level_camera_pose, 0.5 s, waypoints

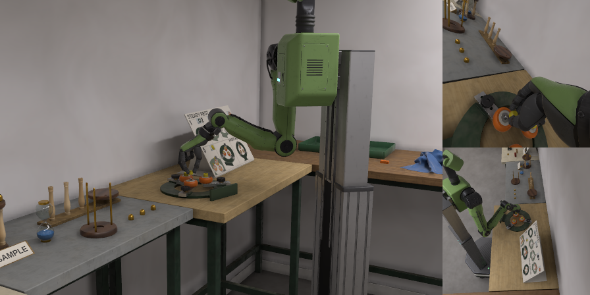R -115 449 1940, 0 100 0, -100 0 -2, 10, tips 15 32 124, 24 56 125, 6 58 126, -10 43 56. Base. Camera 537, 0 18 98, 100 -1 0
R471612735500600500400500498010t500500500i500500500m500500500r500500500 B500500500

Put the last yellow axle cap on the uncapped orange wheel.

R471615733500600500400500495000t501510497i499496499m500495498 B501500500
